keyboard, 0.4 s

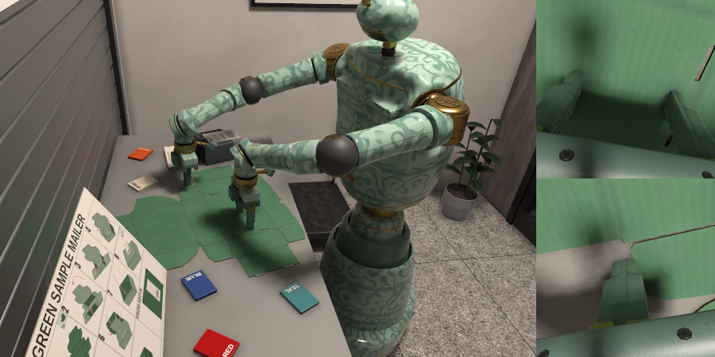R -228 776 1188, 0 100 1, 40 1 -91, 0. L -33 775 1007, 0 100 0, 40 0 -92, 75. Base. Camera 790, 2 53 85, 100 -5 0

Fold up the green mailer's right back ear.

R> d4 r31 s8
